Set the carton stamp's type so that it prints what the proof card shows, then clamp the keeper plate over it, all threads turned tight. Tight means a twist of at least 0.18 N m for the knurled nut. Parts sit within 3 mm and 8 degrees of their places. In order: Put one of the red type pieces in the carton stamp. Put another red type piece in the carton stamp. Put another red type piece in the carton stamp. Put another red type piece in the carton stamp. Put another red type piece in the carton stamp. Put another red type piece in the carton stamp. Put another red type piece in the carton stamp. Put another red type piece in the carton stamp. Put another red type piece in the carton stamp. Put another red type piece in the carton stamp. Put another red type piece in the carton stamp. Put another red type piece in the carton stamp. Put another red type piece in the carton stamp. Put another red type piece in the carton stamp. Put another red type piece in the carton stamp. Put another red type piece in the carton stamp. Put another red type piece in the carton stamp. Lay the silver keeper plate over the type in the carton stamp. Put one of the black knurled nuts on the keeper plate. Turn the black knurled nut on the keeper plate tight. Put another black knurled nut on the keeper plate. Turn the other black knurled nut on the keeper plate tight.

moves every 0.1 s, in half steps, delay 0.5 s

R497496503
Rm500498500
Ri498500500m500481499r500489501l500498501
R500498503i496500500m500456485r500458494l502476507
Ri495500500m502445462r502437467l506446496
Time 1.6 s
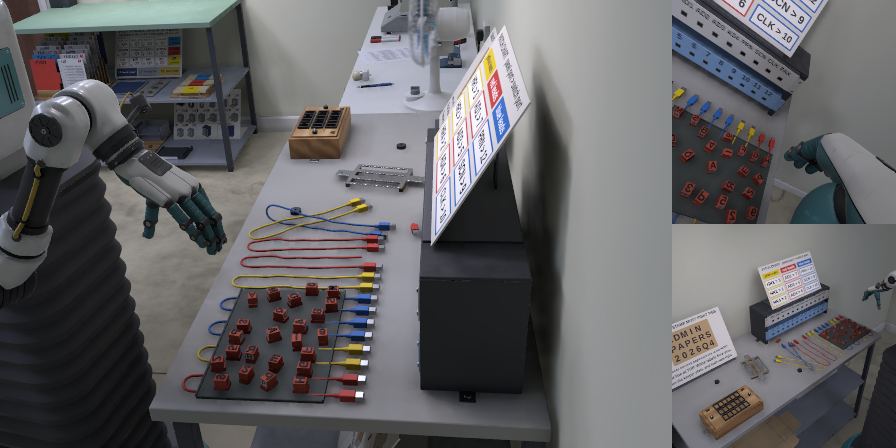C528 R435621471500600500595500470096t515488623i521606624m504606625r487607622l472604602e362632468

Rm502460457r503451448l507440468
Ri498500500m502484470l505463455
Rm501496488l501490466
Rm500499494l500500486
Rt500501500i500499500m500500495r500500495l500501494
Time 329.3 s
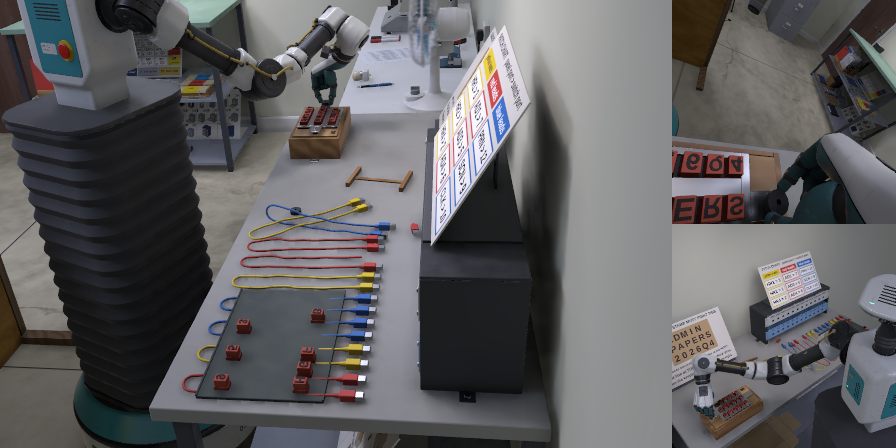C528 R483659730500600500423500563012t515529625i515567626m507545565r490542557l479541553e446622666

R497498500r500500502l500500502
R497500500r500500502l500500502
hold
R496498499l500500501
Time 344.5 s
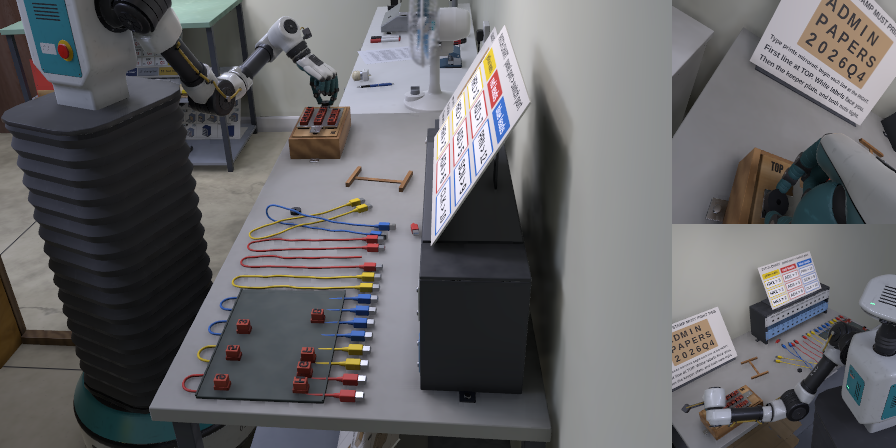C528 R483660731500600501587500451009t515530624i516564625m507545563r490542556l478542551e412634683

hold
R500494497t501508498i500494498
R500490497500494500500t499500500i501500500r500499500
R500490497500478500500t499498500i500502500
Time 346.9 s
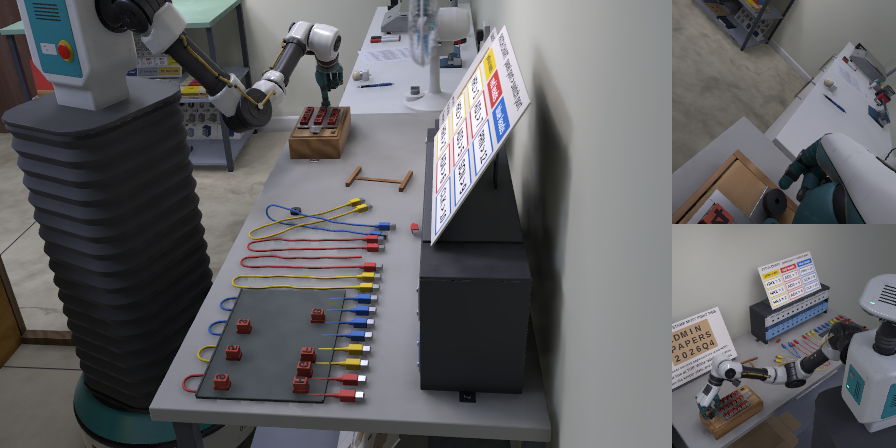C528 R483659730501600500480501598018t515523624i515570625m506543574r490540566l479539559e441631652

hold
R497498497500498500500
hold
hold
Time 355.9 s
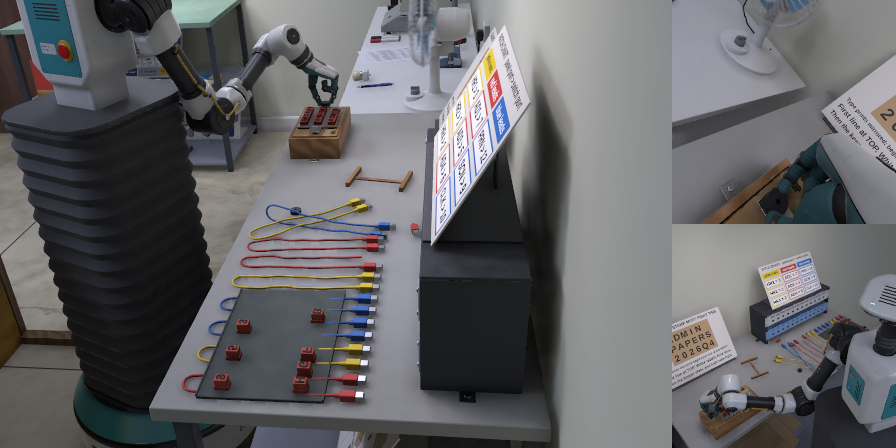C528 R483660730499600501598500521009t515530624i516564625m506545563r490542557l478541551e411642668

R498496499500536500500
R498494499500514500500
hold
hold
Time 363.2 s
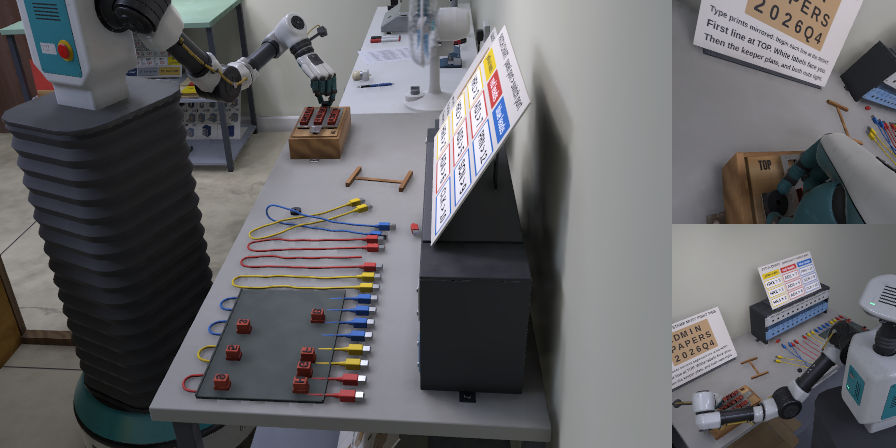C528 R483660731501600500569500427009t513530624i515564625m507545563r490543556l478542551e415628688

R496498499499430502500t500496500
R496498499500408500500t500497500
R496498499500398500500t501497500i500501500m500499503r500499502l500499501
R497496497500396500500t501498500i500502500m500499507r500496504l501498505
R498496499501394498500m500498507r500499505l500499504
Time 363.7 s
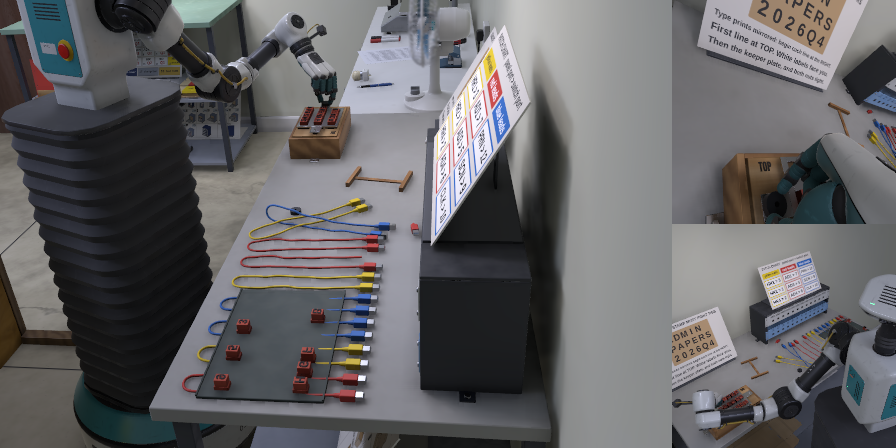C528 R483659731501600500576500434012t513528624i515565625m507545563r490543556l478542551e414631686

R498498499501394498500t501500500m500500506r500499503l500499503
R497498500500394500500m499500505r500501504l500499504
R497496500500394500500l501499504
R497496500502394501500r500501503
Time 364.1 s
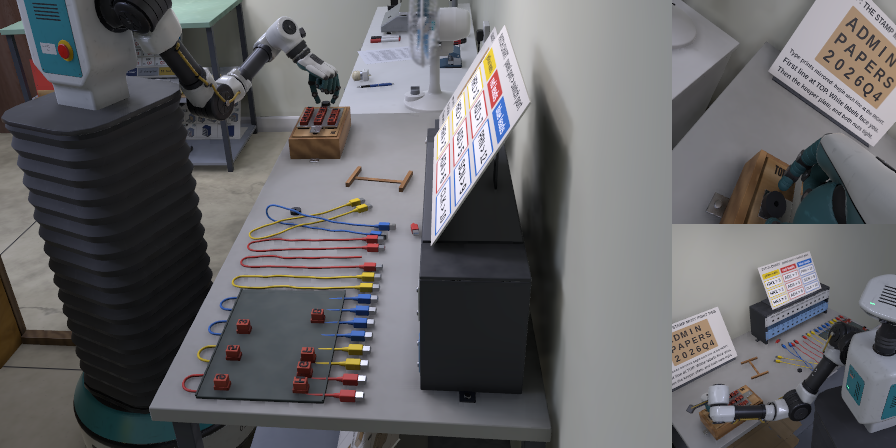C528 R483659731500600500598500483017t513524624i515568625m507544563r490543556l478541551e410638677

R496496499502394501500r500500502l501500502
R496496499502394501500
R497498500500394503500r500499501
R498498499500394503500r500499501
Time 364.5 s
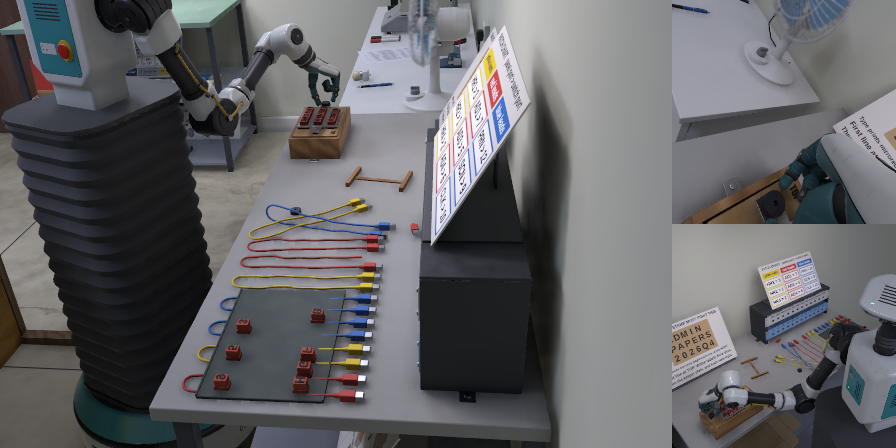C528 R483659730500600500584500554018t514523624i515570625m507543572r490541561l478539556e415643662

R500496500500396503500
R498494499500394503500
R498494499500398503500
R497498500502414501500
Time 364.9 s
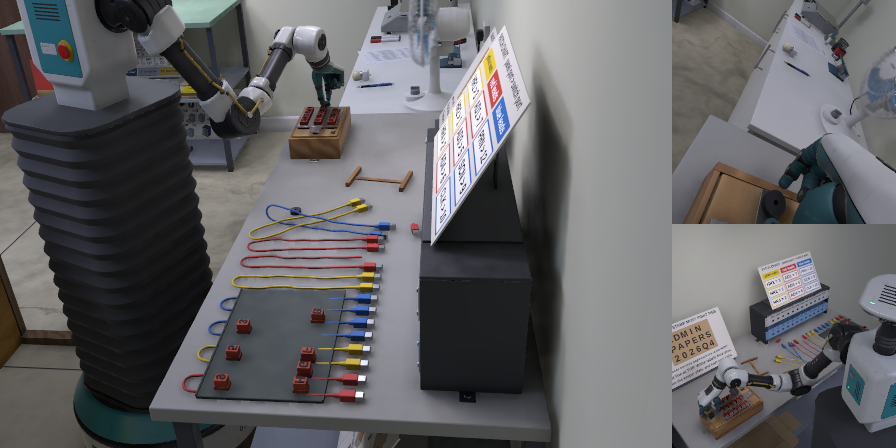C528 R483659730501600500517500599018t515523624i515570625m506543573r490541565l479539560e435636649

R497500500500436500500
R496500499500464500500
hold
hold
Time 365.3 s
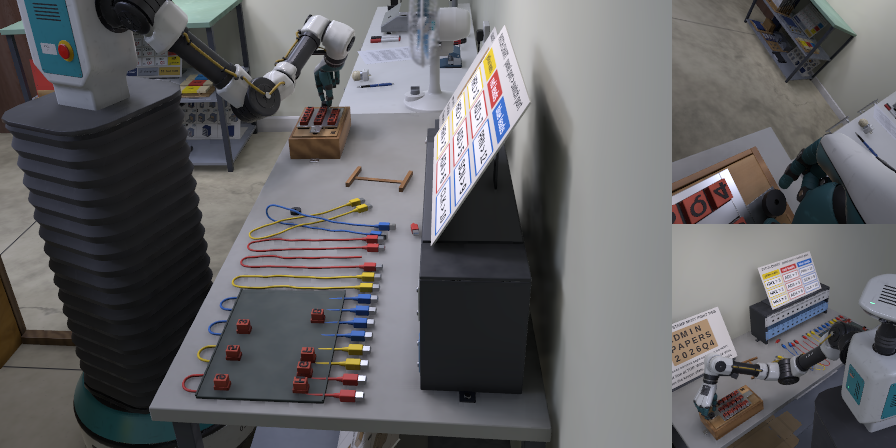C528 R483659730500600500447500585018t515523624i515570625m506543573r490540566l479539560e445626660

hold
hold
Rt501505500i500497500
hold
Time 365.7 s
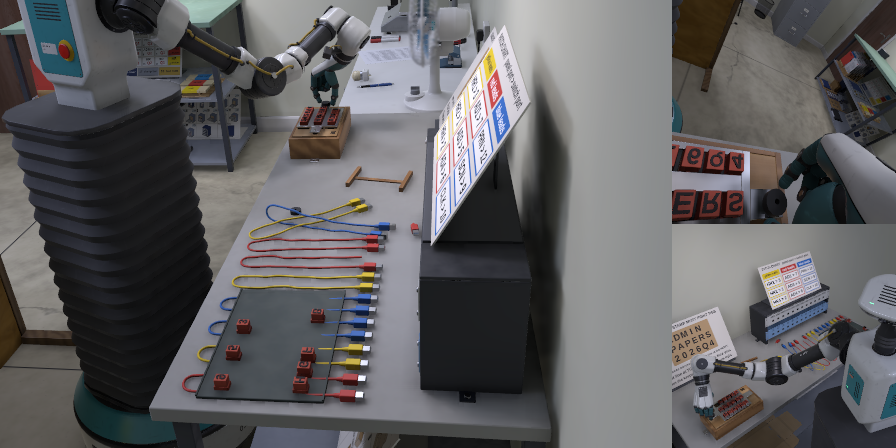C528 R483659731500600500419499559018t515523624i515570625m506543573r490540566l479539560e446621668

hold
R497496497500502500500t500504500i500497500
Rt500504500
R496496499500506500500i500497500
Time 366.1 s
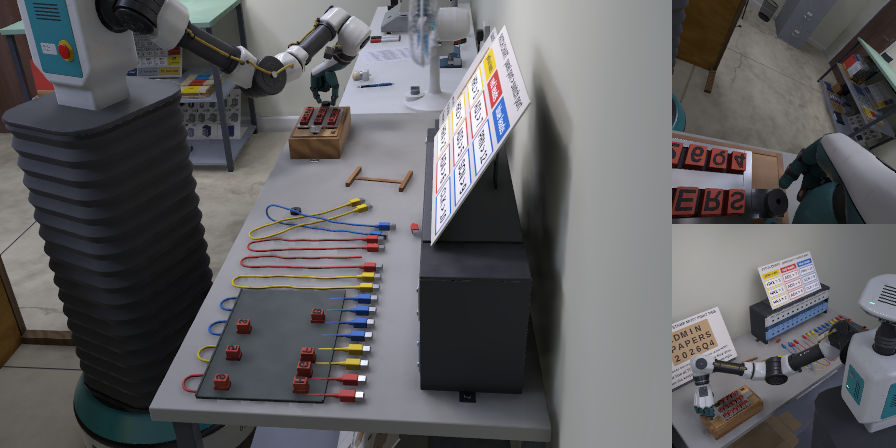C528 R483660731499600500419499558017t515524624i515570625m506543573r490540566l479539560e446621668

R496496499500522500500t500501500i500499500
R496498499500542500500t501507498i501494499m500501499r500500499l500501499
R497498497500570500500t501513496i501489497m500500497r500500497l500500497
R498498499500592500500t502514496i501488497l501500497
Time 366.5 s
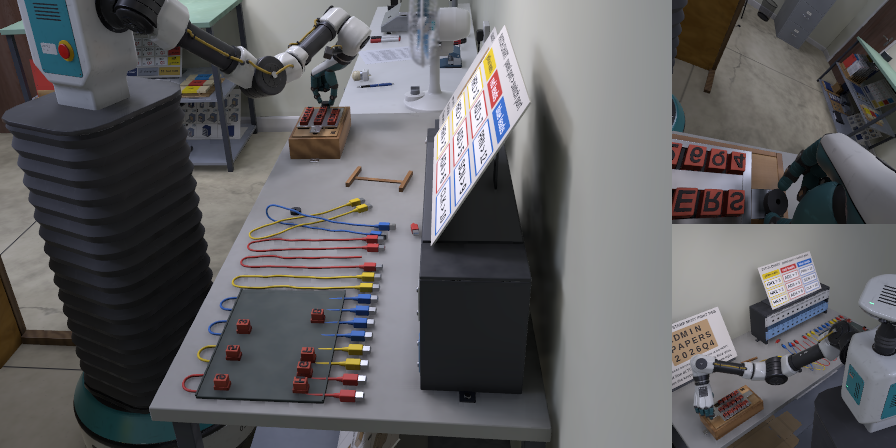C528 R483660730499600500419499559011t515529624i516567625m506543573r490540566l479539560e446621668

R496496499500602500500t502514496i501487496m500500497r500500497l501500497
R497496500500604500500t503513496m500500497r500500497l501501497
R496498502501606498500m500500497
R497496500501606498500m500500497r500500497l500500498
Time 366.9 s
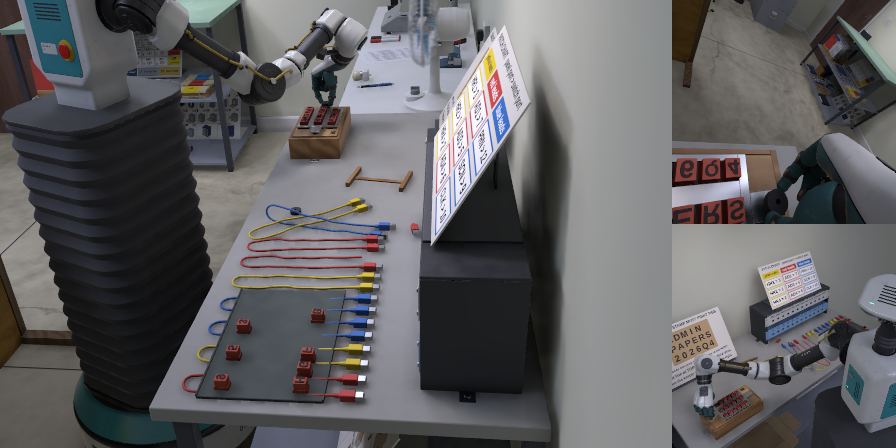C528 R483660730500600500439500579009t514531624i516566625m506544572r490540565l479539558e445626660

R497496500500604500500m500500497l500500498
R499498502500606500500m500500497r500501497l500500498
R499498502498606499500
R497498500498606499500t502514496m500501498l500501499
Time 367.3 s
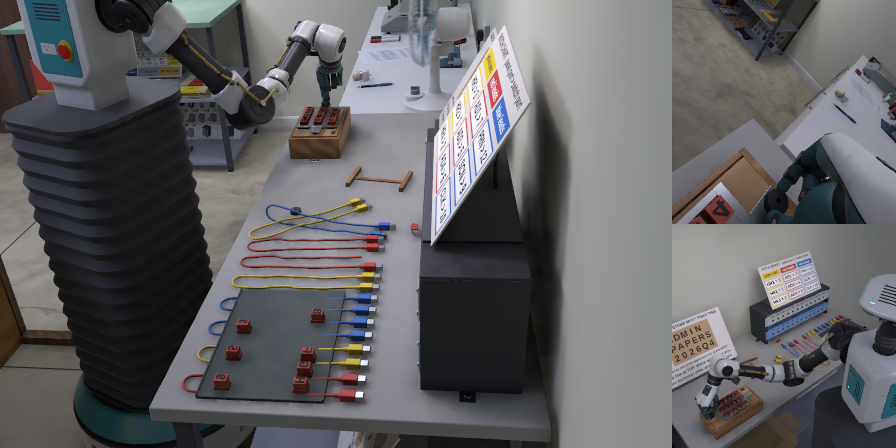C528 R483660730500600500507500600008t515531624i516565625m506543568r490540561l479540555e436636649

R499496502497606500500r499501499l500501499
R499498502497604500500
R499498502497606500500
R498498499497606500500i501489497m500501499r500501499l500501499
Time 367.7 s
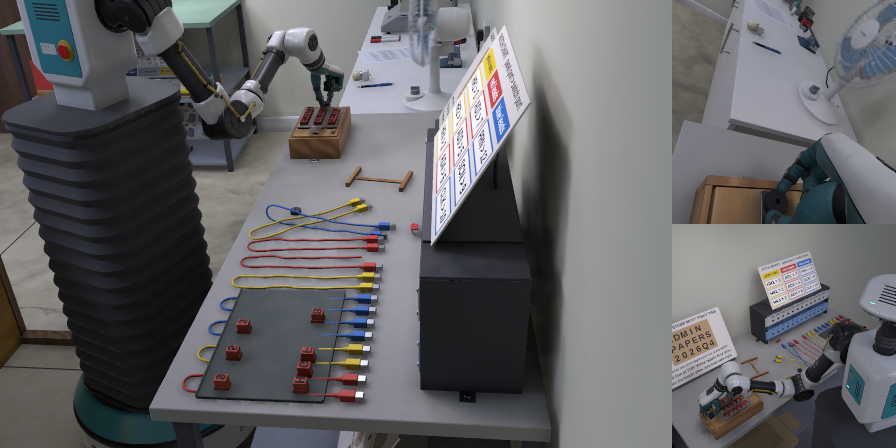C528 R483660730499600501565499576008t515531624i516565625m506543565r491541558l479540553e423642653

R500496500497606500500
R500496500497602500500
R498496499497586500500
R498496499497564500500
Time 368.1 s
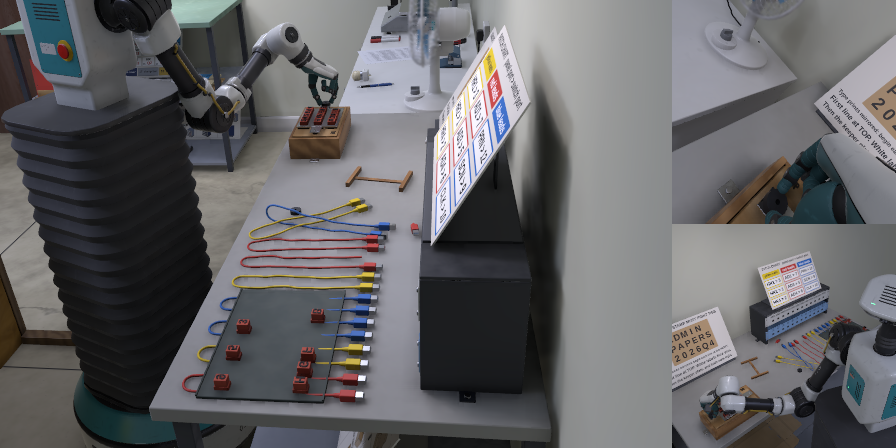C528 R483660730500600501599500512009t515530624i516564625m506544563r490542557l479541552e411642669

R498496499497536500500
R498496496
R498496496
hold
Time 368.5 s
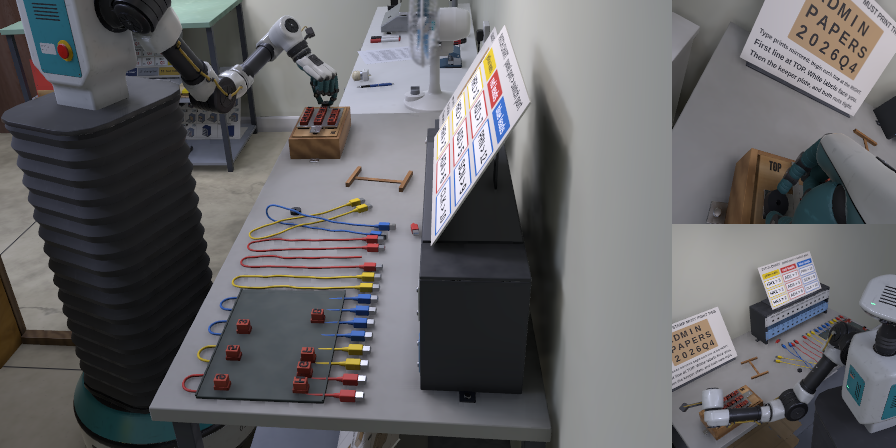C528 R483660731500600501583500444009t514530624i515564625m506545562r490542556l478542551e412634683

hold
R498494499t502507498i501495499
R498490499499496502500t499500500i500499500
R498490499499478502500t500498500i500502500
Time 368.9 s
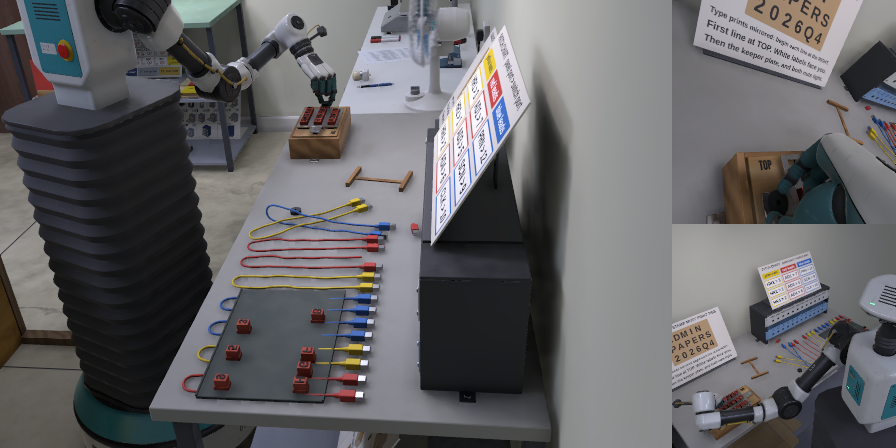C528 R483660731501600500569500427009t514530624i515564625m506545562r490542556l478542551e415628688

R497492497499456502500t500496500i500504500
R495498496499428502500
R496498499500408500500i500502500
R496498499501398498500t501497500i500501500m500499505r500498503l500499501
R498496499501396498500i500501500m500499506r500498506l501498505
R498496499500396500500i500502500m500500506r500498506l500499504
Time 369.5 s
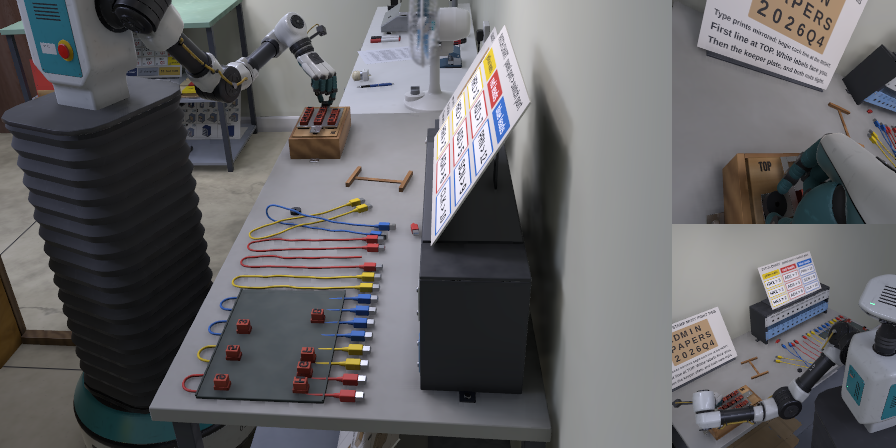C528 R483659731501600500573500431011t514529624i515564625m506545562r490542556l478542551e415629688

R497496500500396500500m500500503r500500503l500499503
R497498500500394500500m500500502r500500502l501498503
R497498500500394500500m500500502r500500502
R497496500502394501500m500500502r500500502l501499502
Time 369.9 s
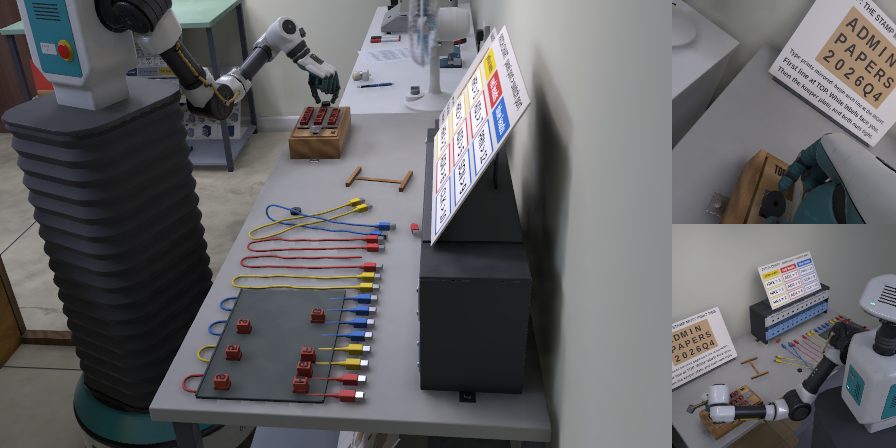C528 R483659730500600500600500493017t514525624i515569625m506544565r490541558l478541551e410640673

R497496500502394501500m500500502r500500502l500500501
R498496499502394501500m500500502r500500502
R498498499500394503500m500500502l500501501
R498496499500394503500m500500502
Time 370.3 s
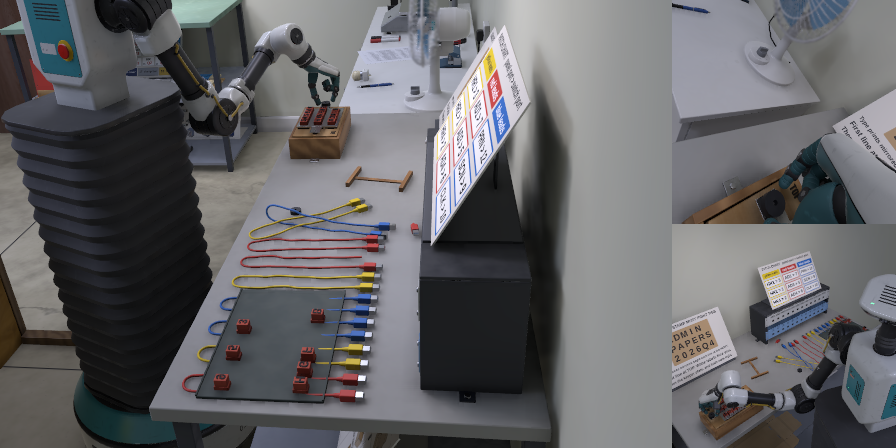C528 R483659730500600499584500554019t515524624i515570625m506544569r490540562l478539556e415643662

R497496500500396503500m500500502l500501501
R497496500500396503500
R498496499500398503500
R497496500500414503500
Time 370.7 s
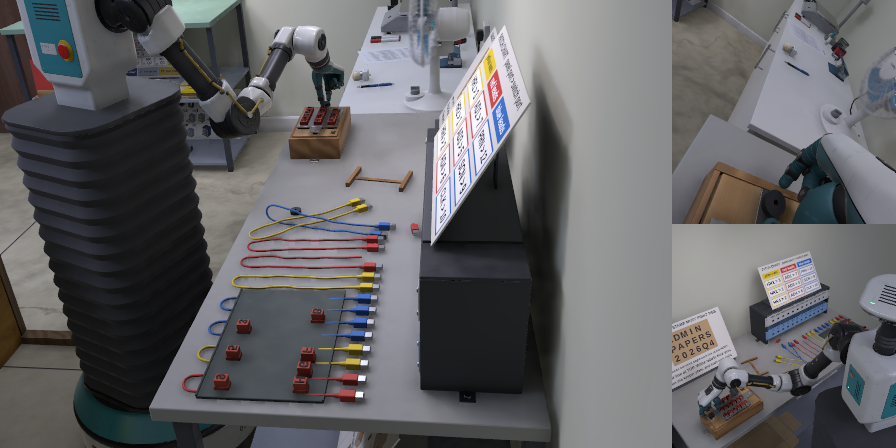C528 R483659730501600500526500597019t515523624i515571625m506544572r490540565l479538558e431639650

R497498500502438501500
R496500499500466500500
hold
hold
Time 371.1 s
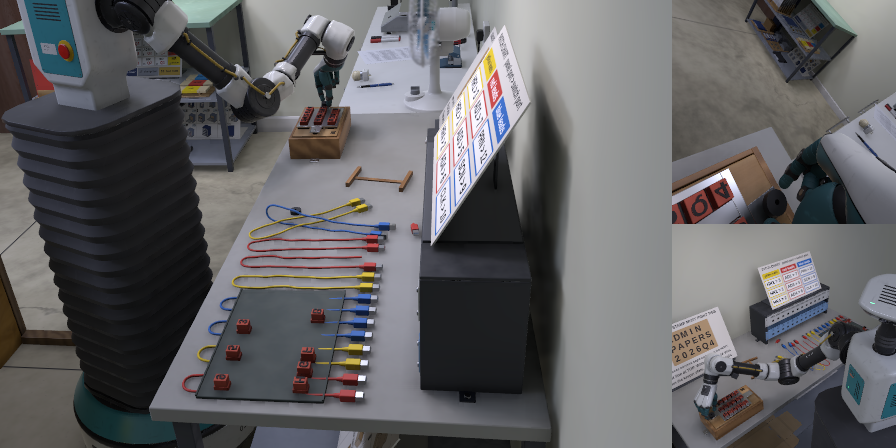C528 R483659730501600500454501589019t515523624i515571625m506544574r490540566l479539559e443629655

R497494500500500500500
R497496500
hold
Rt501505500i500497500
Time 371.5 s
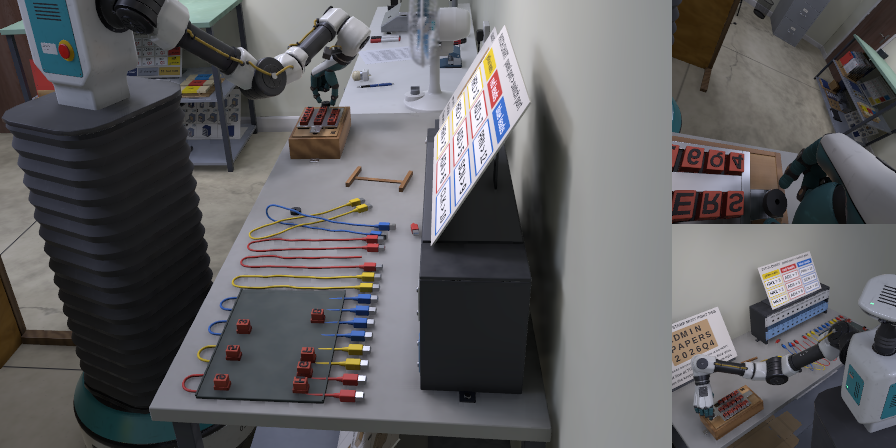C528 R483660731500600501419499559019t515523624i515571625m506544574r490540566l479539559e446621668

hold
R497496500500502500500t500504500i500497500
Rt500504500i500497500
Rt500504500i500497500
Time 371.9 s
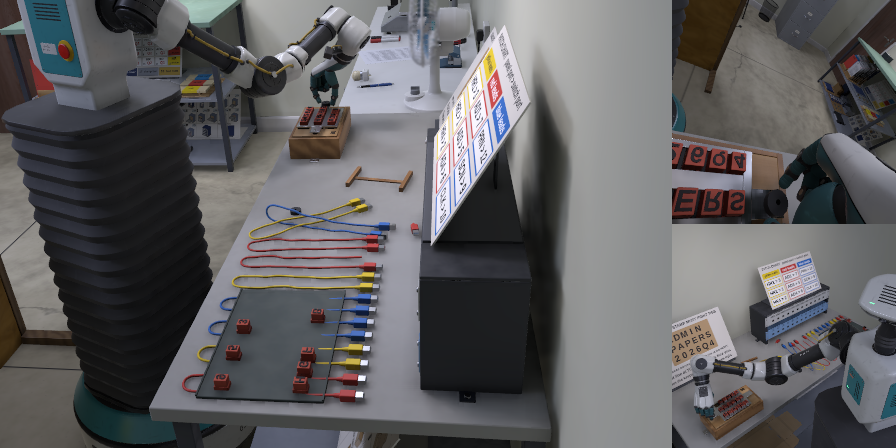C528 R483660730499600500419499558019t515523624i515571625m506544574r490540566l479539559e446621668

Rt500499500i500497500
R496496499500512500500i500499500
R496496499500532500500t500506498i500496499
R497496497498558499500t501512497i501491498m500500497r500500497l500500498
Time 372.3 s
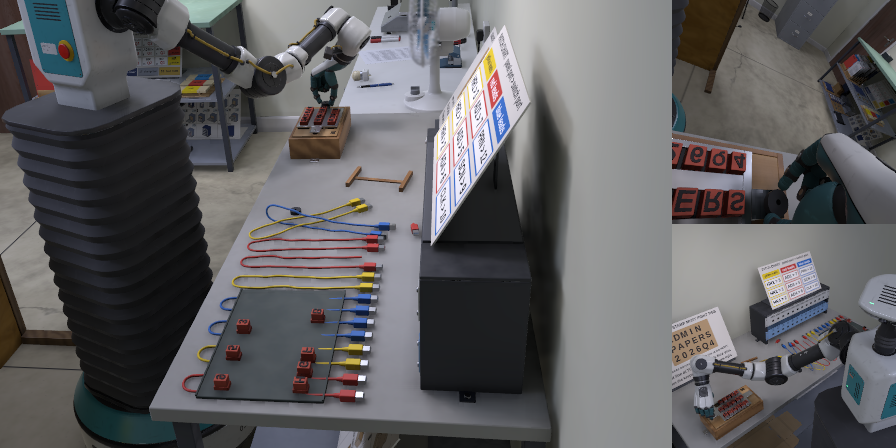C528 R483660731499600500419499558013t515528624i515568625m506544574r490540566l479539559e446621668

R498498499500582500500t501516496i501488497l501500497
R498496499501598498500m500500497r500500497
R496496499501604498500i502488496m500500497r500500497l501501498
R497498500500604500500m500500497r500500497l500500498
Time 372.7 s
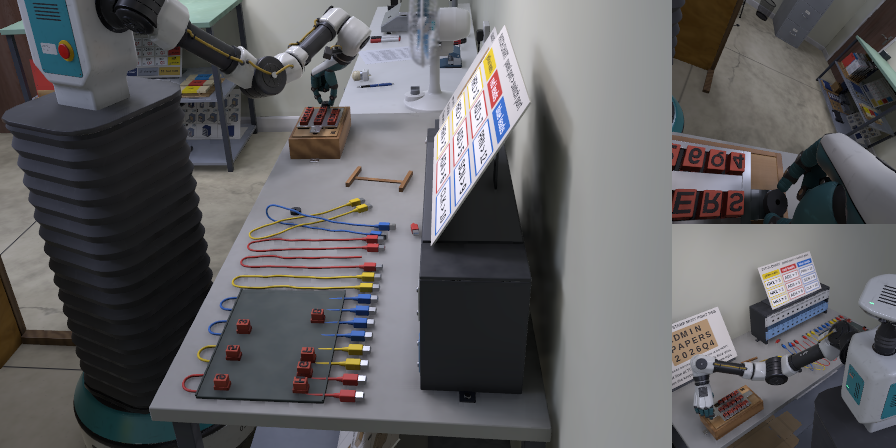C528 R483660731499600500423499563012t515527624i516566625m506544574r490540566l479539559e446623665

R496498502500606500500i502487496m500500497r500500497l500500498
R497498500501606498500t503513496m500500497r500500497l500500498
R497498500501606498500
R497498500500604500500t504513496m500500497r500501498l500501498
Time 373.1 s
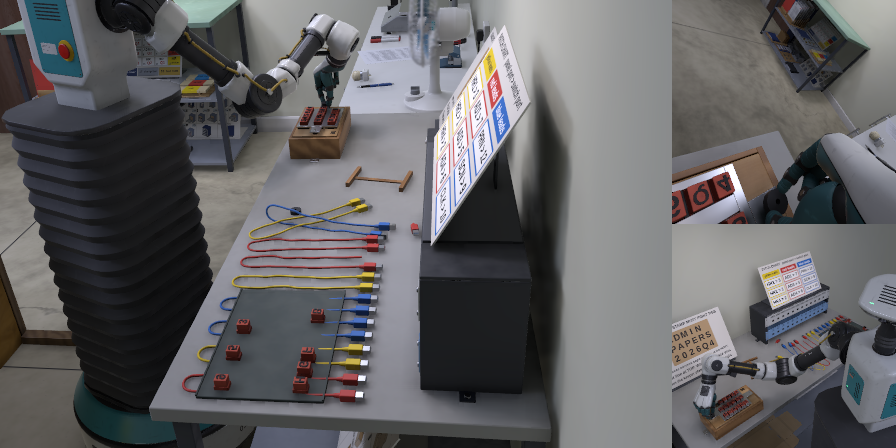C528 R483660730500600500470500595008t514531624i515565625m506544571r490540563l479539556e440633651

R499498502497606500500
R499498502497606500500m500500497r500501498l500501498
R496498502498606499500
R497498500498604499500
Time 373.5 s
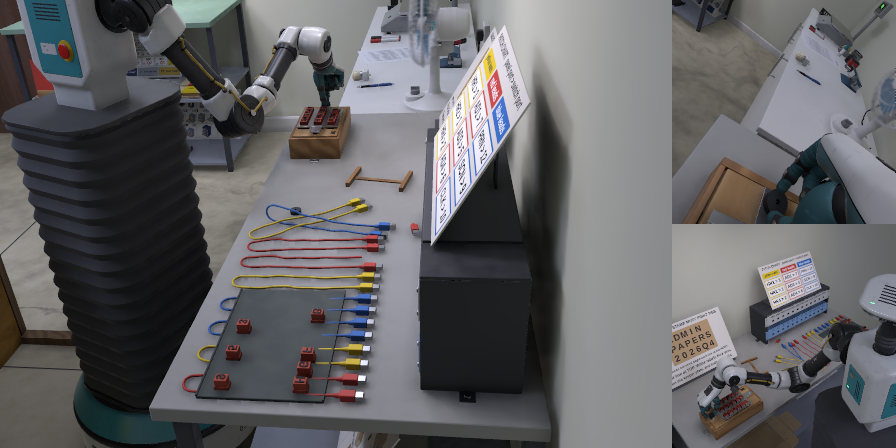C528 R483660730500600500534500594008t514531624i516564625m506544567r490540559l479540554e430640650

R499498502497604500500i501489497m500501499r499502499l500501499
R499498502497606500500
R499496502497606500500
R497496500497596500500
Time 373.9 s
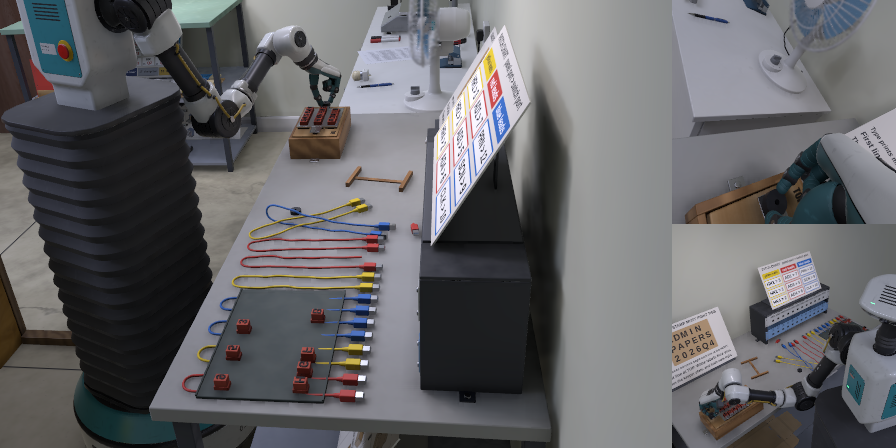C528 R483660730499600501592500538009t515530624i516564625m506544564r490541557l478541552e412642667

R497496500497576500500
R497496500497550500500
hold
hold
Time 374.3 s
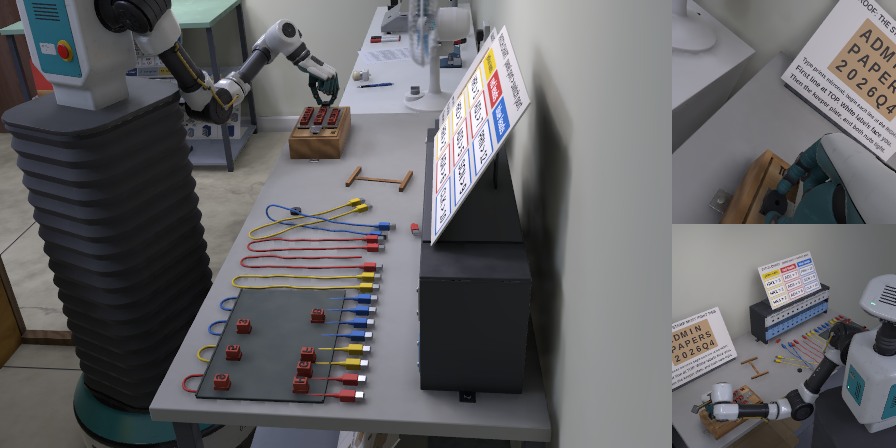C528 R483660731500600501594500467009t515530624i516564625m506545562r490543556l478542551e411635681

hold
R498494499t502507498i501494498
R498490499499496502500t499500500i500499500
R498490499499480502500t500498500i500502500
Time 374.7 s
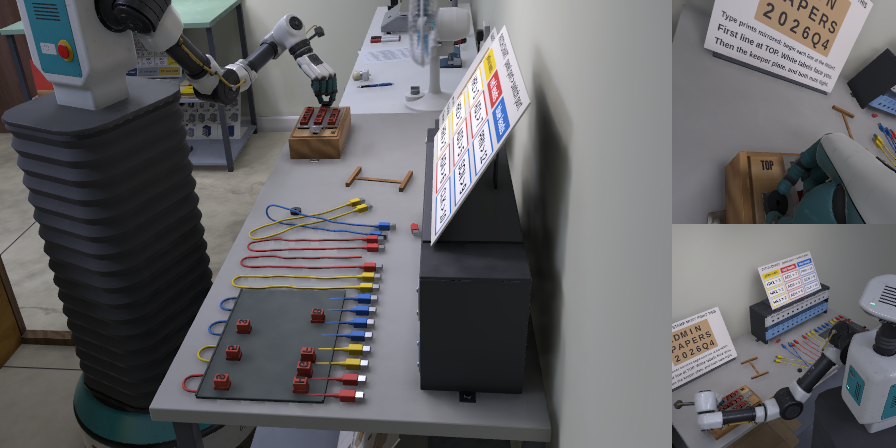C528 R483660731501600500571500429009t514530624i515564625m507545562r490543556l478542550e414629688

R497492500500460500500t500496500i500505500
R496498499500434500500t500496500i500504500
R496498499500412500500t500496500i500503500m500499502r500499501l500499501
R497498497500402500500t501497500m500499506r500499502l501497503
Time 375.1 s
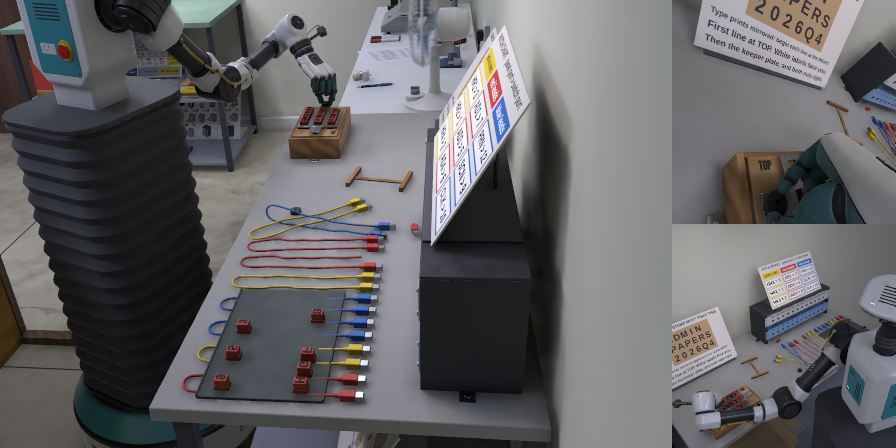C528 R483659731501600500569500428010t514530624i515564625m507545562r490543556l478542550e415628689

R497496497500400500500i500502500m500500507r500498506l500499504
R498496499501400498500m500500506r500499504l500500505
R497496500501400498500m500500506l501499505
R497496500500400500500m500500502r500500502
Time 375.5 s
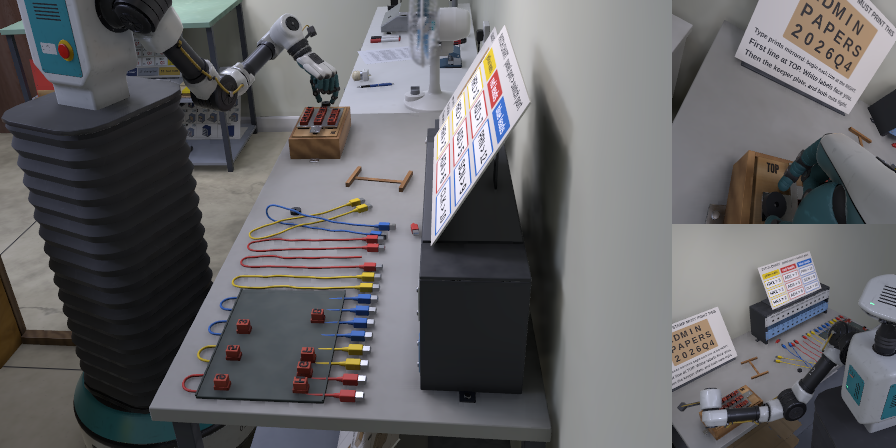C528 R483659731500600500589500455016t514526624i515568625m506545562r490543556l478542551e412633684

R497496500500400500500m500500502l501499503
R497496500502400501500m500500502r500500502
R496498499502398501500r500500502
R498496499502400501500r500500502
